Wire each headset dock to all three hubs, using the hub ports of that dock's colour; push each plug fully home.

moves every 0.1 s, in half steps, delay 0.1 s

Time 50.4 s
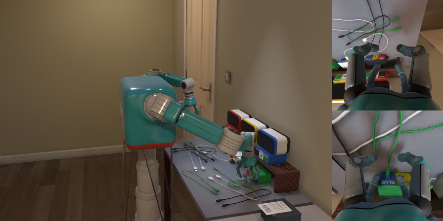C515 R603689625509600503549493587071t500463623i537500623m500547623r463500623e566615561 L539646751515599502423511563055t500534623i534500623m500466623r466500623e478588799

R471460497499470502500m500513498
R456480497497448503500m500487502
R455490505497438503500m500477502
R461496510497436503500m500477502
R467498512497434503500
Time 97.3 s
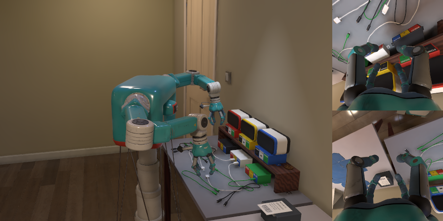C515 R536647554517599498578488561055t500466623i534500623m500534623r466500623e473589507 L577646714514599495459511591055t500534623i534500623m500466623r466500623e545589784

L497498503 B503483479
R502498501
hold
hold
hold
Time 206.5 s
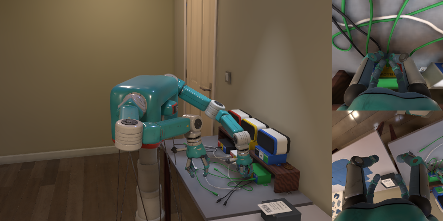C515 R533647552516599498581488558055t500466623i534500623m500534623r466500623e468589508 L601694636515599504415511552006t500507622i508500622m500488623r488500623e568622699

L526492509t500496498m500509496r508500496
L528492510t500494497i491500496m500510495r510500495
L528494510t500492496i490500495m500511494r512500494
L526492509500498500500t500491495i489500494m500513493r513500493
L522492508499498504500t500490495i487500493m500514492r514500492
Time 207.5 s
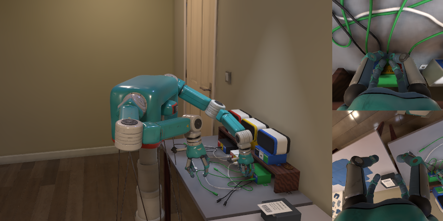C515 R533647552516599498581488558055t500466623i534500623m500534623r466500623e468589508 L603693636513599503415509552006t500507622i508500622m500488623r487500623e568621698

Lt500487492i481500487m500521486r521500486
Lt500486492i480500487m500523485r522500485
L500498500500500500500t500486491i479500485m500524484r523500484
Lt500485490i478500484m500525483r524500483
Li477500484m500526482r526500482
Lt500484489i476500482m500527481r527500481
Lt500483488i475500481m500528479r528500479
Li474500480
Lt500482487i473500479m500530477r529500477
Lt500481486i472500478m500530476r530500476
Li472500477m500531475r531500475
L502496501t500486489i477500482m500526480r526500480
L505496504t500504498i498500495m500506493r506500493
L507494503t500522502i521500502m500483500r483500500
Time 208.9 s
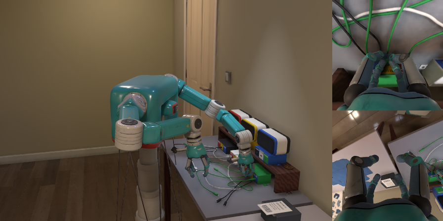C515 R533647552516599498581488558055t500466623i534500623m500534623r466500623e468589508 L603693636513599504415509552005t500506621i508500621m500488623r487500623e568621698

Lt500527502i529500502m500476500r476500500
Lt500528502i532500502m500472501r472500500
Lt500514501i517500501m500472501r472500501
Li506500500m500474500r474500500
Lm500476500r475500500
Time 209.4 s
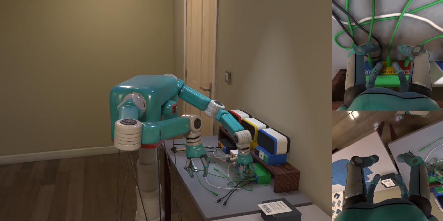C515 R532647552517599498581488558055t500466623i534500623m500534623r466500623e468589508 L601693635513599503415509553052t500537623i538500623m500471622r472500621e568621698

L523498513i499500500m500477500r476500500
Lm500479500r477500500
L524496515m500480500r477500501
Lm500481500
L524496515m500482500r479500500
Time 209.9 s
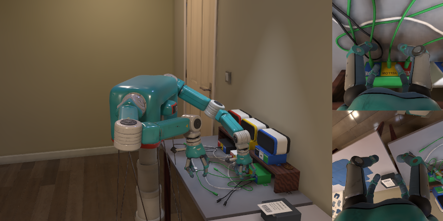C515 R532647552517599498581488558055t500466623i534500623m500534623r466500623e468589508 L600693634513599503416509553062t500537623i537500623m500462622r464500623e568621698

L521494515
L520486514
L518474512m500485499
L511458509m500487500r483500500
L501446506500496497500m500489500r485500500
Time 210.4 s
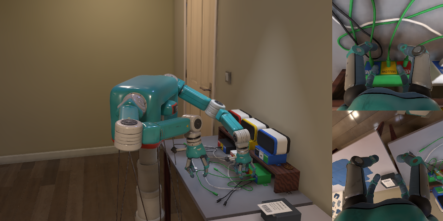C515 R533647552517599498581488558055t500466623i534500623m500534623r466500623e468589508 L600689635513599503415509552069t500537623i537500623m500455623r455500623e569620700

L470458502500484500500m500494500r491500500
L436474499497466503500m500503500r497500500
L418486503496452502500m500512500r512500500
L421492508496444502500m500513500r515500500
L429498512497440503500m500510500r514500500e490526512
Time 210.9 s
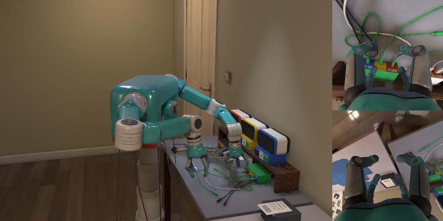C515 R533647552516599498581488558055t500466623i534500623m500534623r466500623e468589508 L585682636511599505403509521066t500537623i537500623m500458623r455500623e569623704

L434498511497440503500
L436498509499440502500
L434498511499440502500
L433498513502440501500
L434498511502440501500e485522503
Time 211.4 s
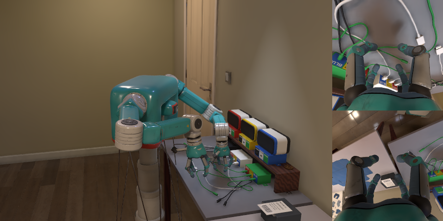C515 R533647552516599498581488558055t500466623i534500623m500534623r466500623e468589508 L567682639505599509406507466061t500537623i537500623m500463623r463500623e564632707

L431500511500442500500e496506505
L429504514501446498500e496506505
L440514513503456500500e487516503
L461526507502470501500
L482524503500484500500
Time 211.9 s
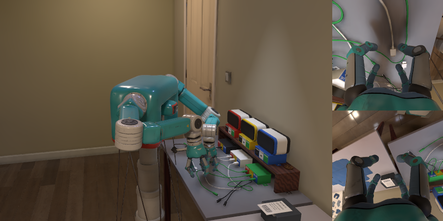C515 R533647552516599498581488558055t500466623i534500623m500534623r466500623e468589508 L552686642500599511429508430061t500537623i537500623m500463623r463500623e561635708

hold
hold
L497498500t500499500m500501500r501500500
L492508506500498500500t500490500i491500500m500509500r510500500
L487518513502496501500t500496499i495500499m500505499r506500499
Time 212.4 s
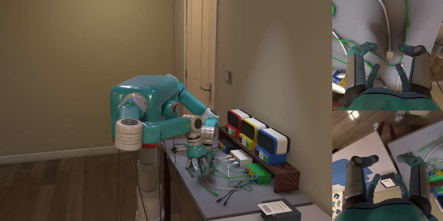C515 R533647552516599498581488558055t500466623i534500623m500534623r466500623e468589508 L550689643500599511432508427052t500532624i534500623m500467623r467500624e560637708

L491518511t500486496i481500495m500519494r520500494
L496514505t500495500i495500500m500505500r506500500
L500510500m500503501r502500501
L498512499t500496499i494500499m500506499r506500499
L498520499t500484493i477500490m500523490r523500489
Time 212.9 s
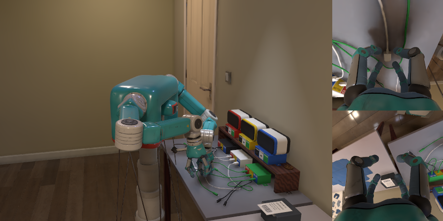C515 R533647552516599498581488558055t500466623i534500623m500534623r466500623e468589508 L549693644499599512433508427036t500525623i525500622m500475622r476500622e559639709

L499526502t500501501i501500501m500498501r498500501
L499518502
Lr485500506
Lt500504501m500485506r485500506
Lm500485506r485500505
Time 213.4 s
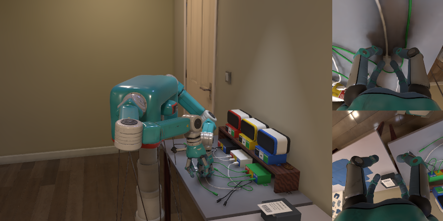C515 R533647552516599498581488558055t500466623i534500623m500534623r466500623e468589508 L549696643500599512433508427030t500526623i525500623m500482619r476500623e558640709

L499506504499500502500m500484506r496500501
Lm500483506r501500499
Lm500483506r503500499
Lm500483506
Lm500499501
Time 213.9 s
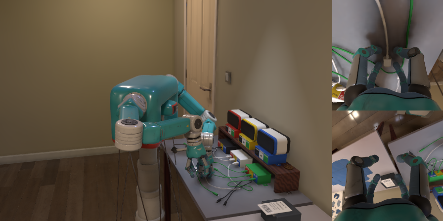C515 R533647552516599498581488558055t500466623i534500623m500534623r466500623e468589508 L549697643499599511432508427047t500526623i526500623m500466625r473500623e557640709

Lm500507498
L499494502m500509497
L500490503m500506498
L502490501
L502494504498498499500
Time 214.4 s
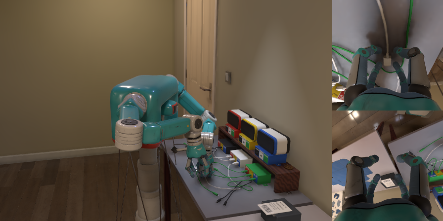C515 R533647552516599498581488558055t500466623i534500623m500534623r466500623e468589508 L549696644499599511432507427040t500526623i526500623m500473623r473500623e558640710

L500502503
L500508503
L500506500
hold
hold
L500502500t500496500i496500500m500504500r504500500
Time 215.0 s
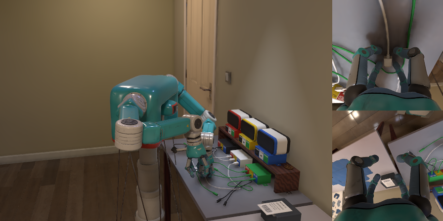C515 R533647552516599498581488558055t500466623i534500623m500534623r466500623e468589508 L550697644499599510433507426039t500526623i526500623m500473623r473500623e557641711

L498504499503502500500m500505500r505500500
L497506500t500496500i496500500m500505500r505500500
L499508502t500496500i496500500m500505500r505500500
Lt500496501i496500501m500505500r505500500
L501508506i496500501m500501500r501500500
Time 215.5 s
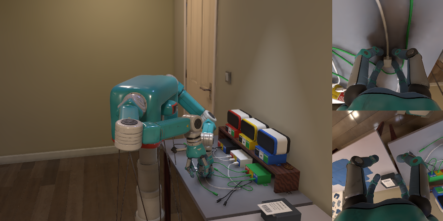C515 R533647552516599498581488558055t500466623i534500623m500534623r466500623e468589508 L549697643499599510432507427028t500520623i520500623m500479624r479500624e557641710

Lt500496501i496500501
Lt500495500i495500500
Lt500495500i495500500
Lt500495500i495500500
L501508506t500496500i495500500
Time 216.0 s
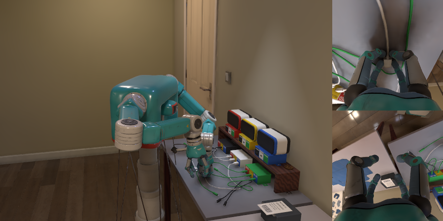C515 R533647552516599498581488558055t500466623i534500623m500534623r466500623e468589508 L549697643499599510432507427021t500513623i513500623m500479623r479500624e557641710

Lt500496500i495500500
L501506506t500500501i496500501
Lt500496498i493500497m500509497r509500497
L501506506t500485491i478500485m500525487r525500487
Lt500476483i467500472m500536475r536500475
Lt500475480i466500468m500537471r538500471
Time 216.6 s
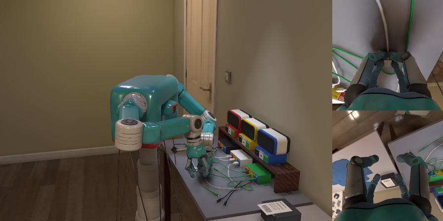C515 R533647552516599498581488558055t500466623i534500623m500534623r466500623e468589508 L549697643499599511432508427014t500509622i507500621m500482622r481500623e557641710

Lt500476482i467500470
Lm500536472
Li468500471
L499498504
L499490504
L499474502
L498462499e514486499
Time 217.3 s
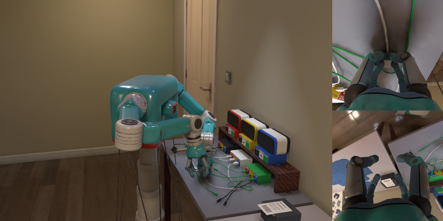C515 R533647552516599498581488558055t500466623i534500623m500534623r466500623e468589508 L549696644499599511433508427013t500508621i506500621m500482622r481500623e558640710

L500474500t500482487i475500479m500531479r531500479
L500490500t500484490i477500483m500528483r528500483
L500496500
Lt500483489i476500481m500529481r530500481
Lt500486490i477500481m500528482r528500482
